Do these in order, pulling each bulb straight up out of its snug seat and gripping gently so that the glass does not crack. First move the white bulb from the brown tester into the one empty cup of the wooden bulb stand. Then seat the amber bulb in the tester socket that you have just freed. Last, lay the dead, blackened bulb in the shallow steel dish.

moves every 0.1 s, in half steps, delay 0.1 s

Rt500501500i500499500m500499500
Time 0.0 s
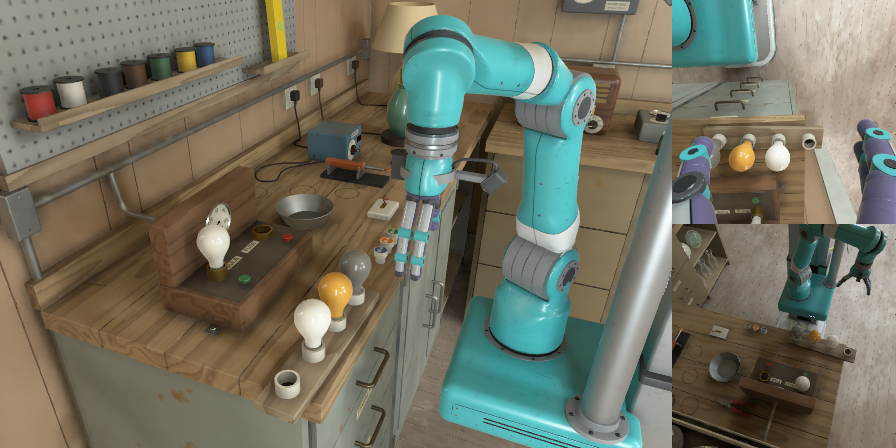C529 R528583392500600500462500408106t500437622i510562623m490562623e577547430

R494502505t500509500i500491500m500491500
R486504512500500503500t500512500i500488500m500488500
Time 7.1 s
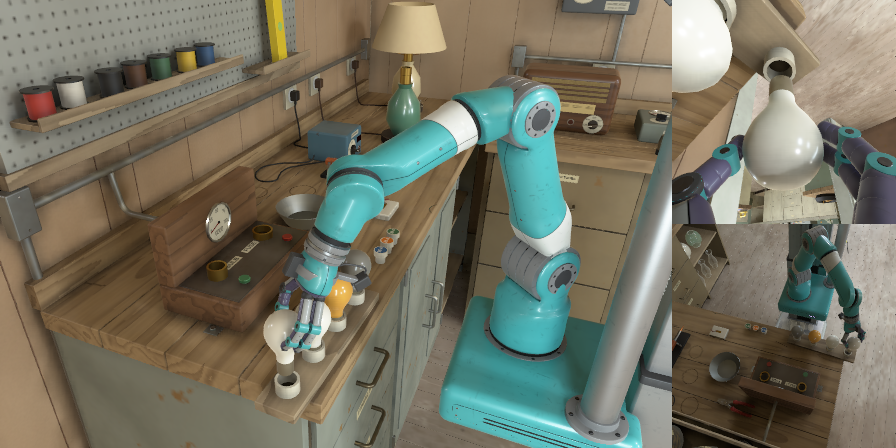C529 R482620394458589482539500408051t500466622i510531623m490531623e564551429

R500528503
R500530503
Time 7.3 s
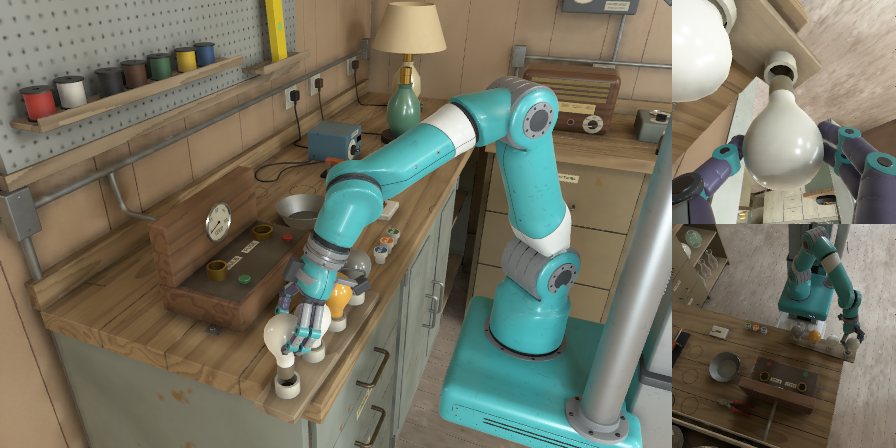C529 R482623394459589482539500408051t500466622i510531623m490531623e564551429

R502532501
R500530500
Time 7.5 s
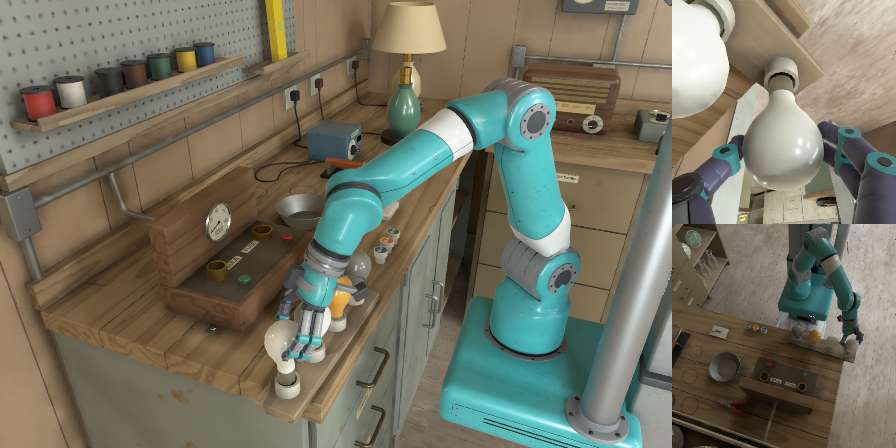C529 R482626394459589482539500408051t500466622i510531623m490531623e563551428

R500522500
R500514500
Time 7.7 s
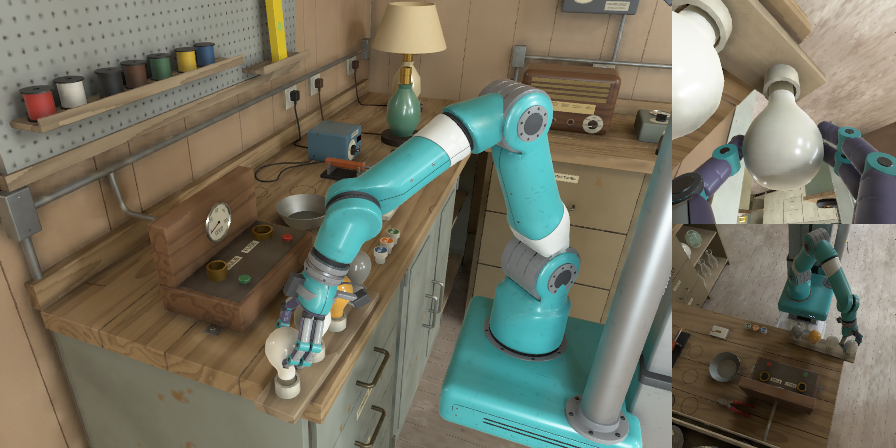C529 R482629394459589482539500408051t500466622i510531623m490531623e562552428

R502508501
hold
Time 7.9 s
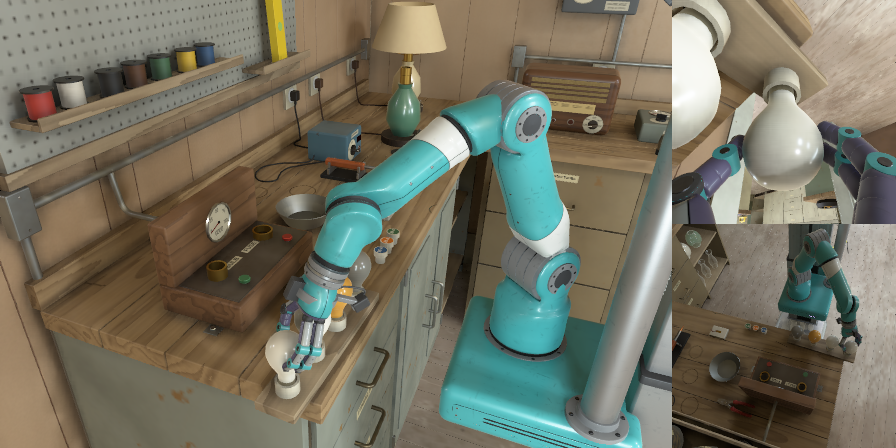C529 R482630394459589482539500408051t500466622i510531623m490531623e561552428

R500502500
hold
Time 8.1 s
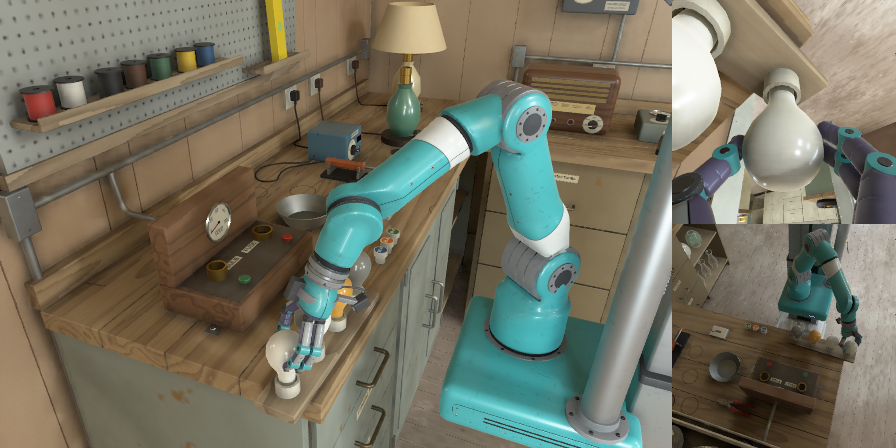C529 R482630394459589482539500408051t500466622i510531623m490531623e561552428

Rt500506499i500496500m500496500
Rt500502500i500499500m500499500
R500500500t500499500i500501500m500501500
Rt500498500i500502500m500502500
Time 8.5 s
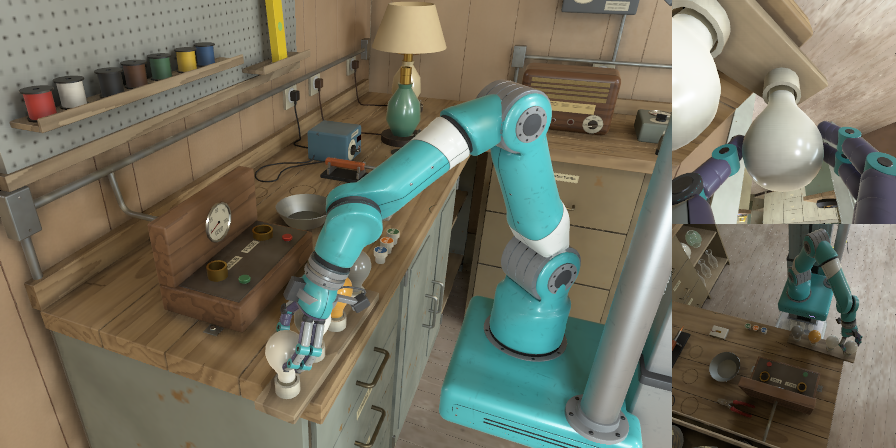C529 R482630394459589482539500408052t500465622i510532623m490532623e561552428

R500498500t500497500i500503500m500503500
R504490501t500496500i500505500m500504500
R511476506t500489500i500512500m500512500
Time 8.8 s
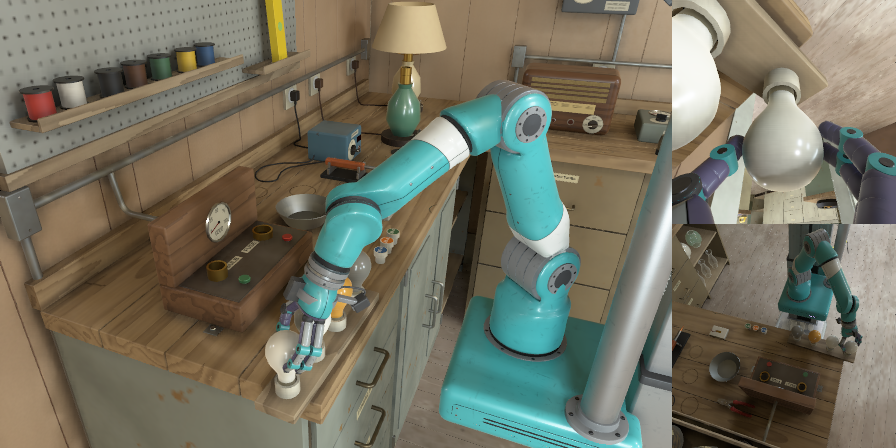C529 R482630394459589483539500408055t500464622i510533623m490533623e561552428

R522456511t500491500
R532442521500502500500t500494500
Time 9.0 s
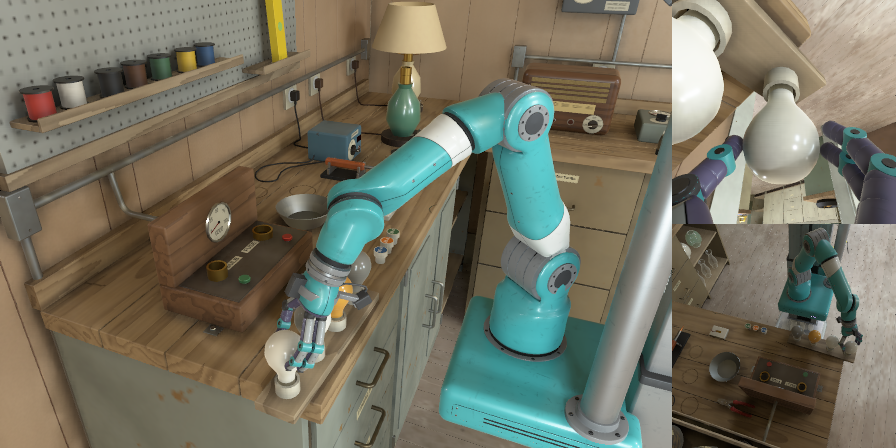C529 R483628394459589482539500408063t500460622i510538623m490537623e563551428

R542444544500508500500m500504500
R548456566500514500500
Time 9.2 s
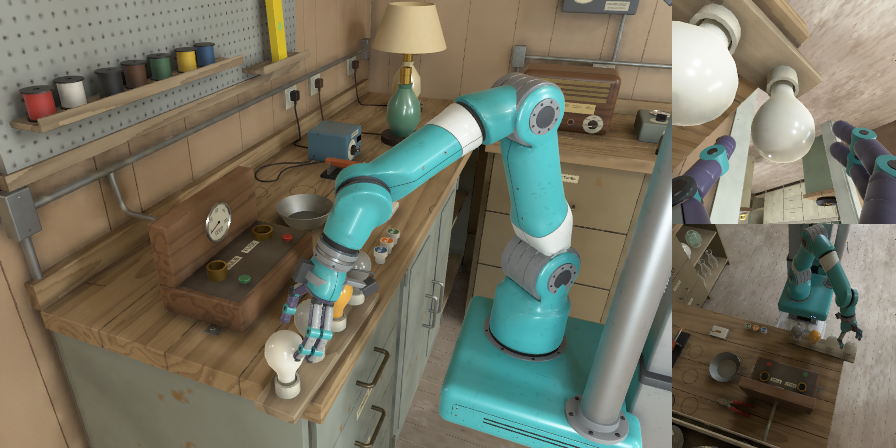C529 R486622396458589483539500408075t500454622i510544623m490543623e567549430

R551474582500520500500
R551488590500524500500
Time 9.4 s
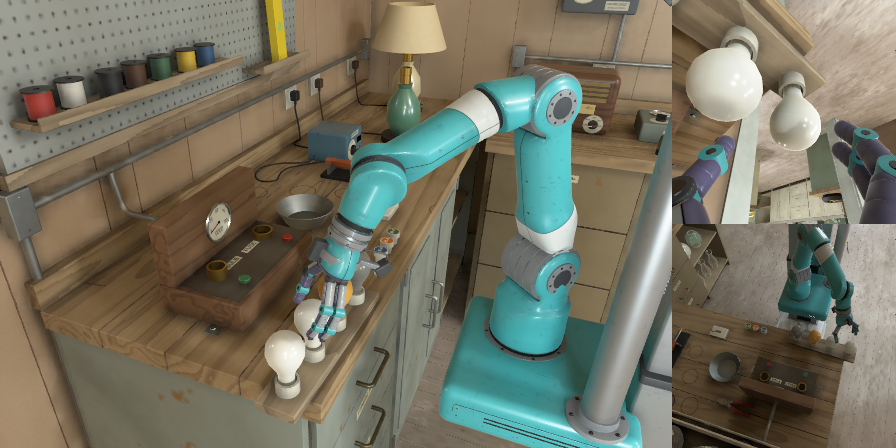C529 R491617403457589484535500406076t500454622i510545623m490545623e575547434

R550496594501526498500
R550498594501526498500
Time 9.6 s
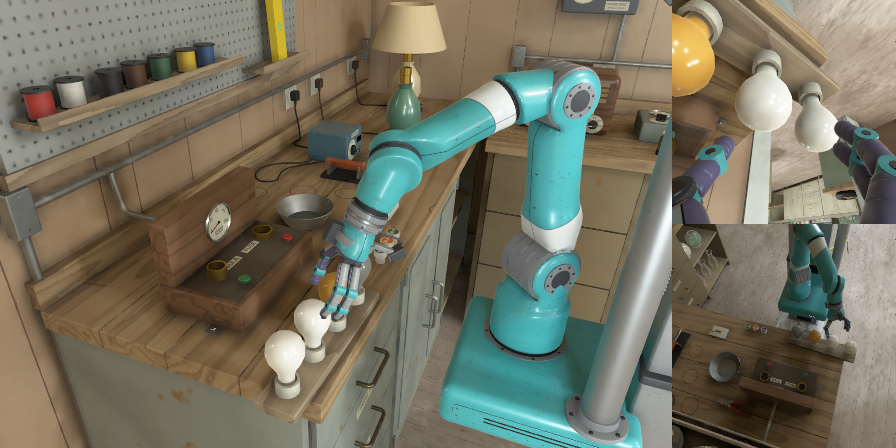C529 R495616409456589486529500404077t500454622i510545623m490545623e582546437

R546500586501524498500
R539502576501520498500
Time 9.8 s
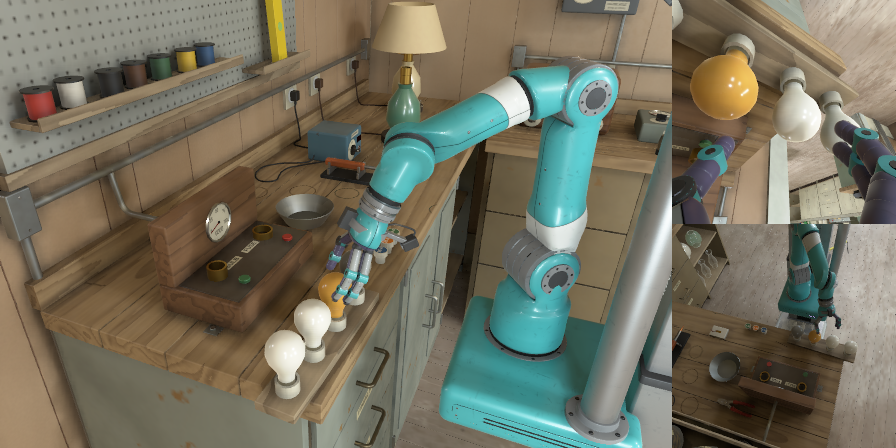C529 R502615421455589491518499402077t500454622i510545623m490545623e589546439

R520510550503514500500
R504516525503508500500
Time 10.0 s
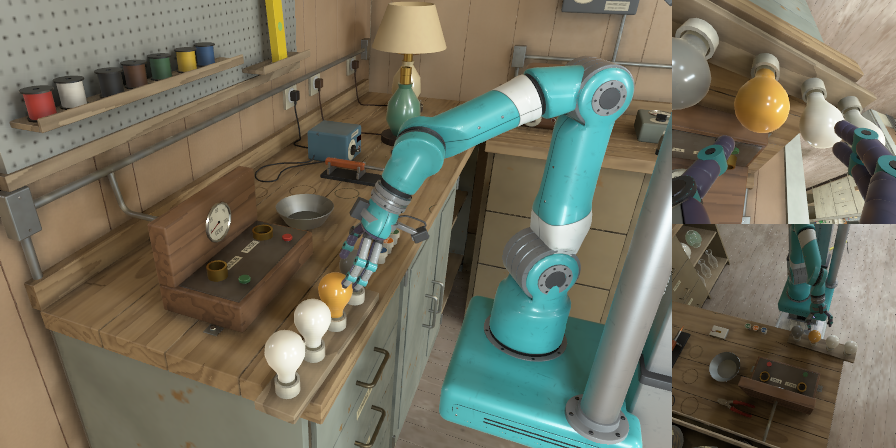C529 R506615429454589494511499401077t500454622i510545623m490545623e595546440

R497514508501504498500
R498506503
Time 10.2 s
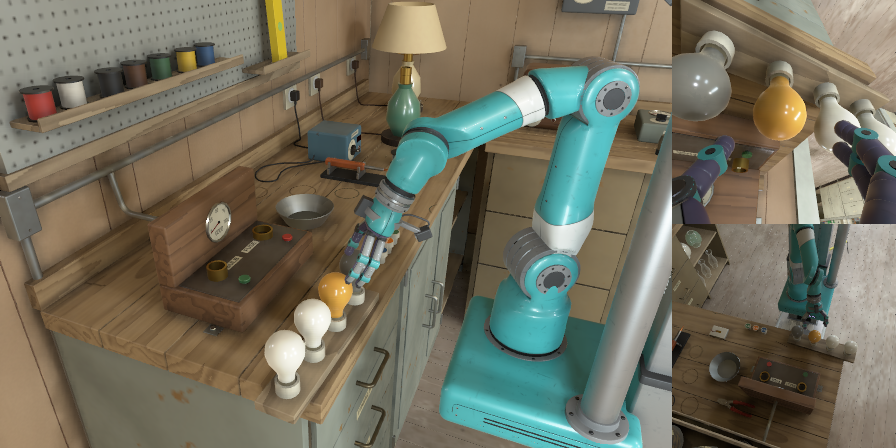C529 R507617432454589496508500400077t500454622i510545623m490545623e595546440

hold
hold
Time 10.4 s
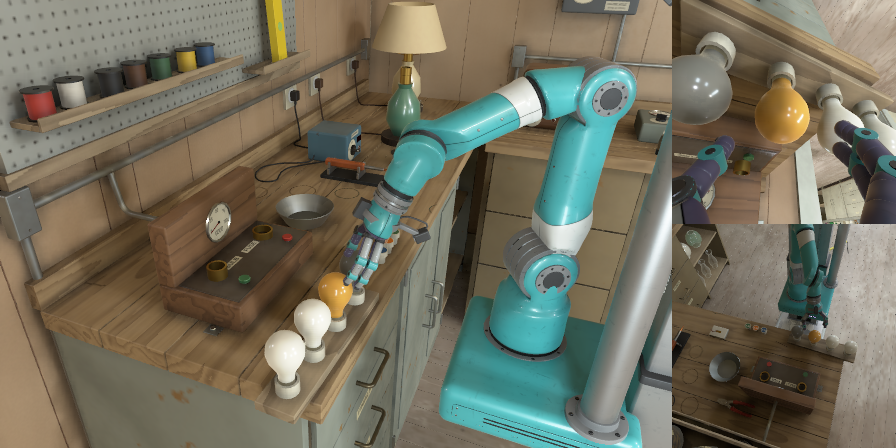C529 R506618433455589496507500400077t500454622i510545623m490545623e595546440

R493510500t500506500i500495500m500496500
R488524499t500507500i500494500m500495500
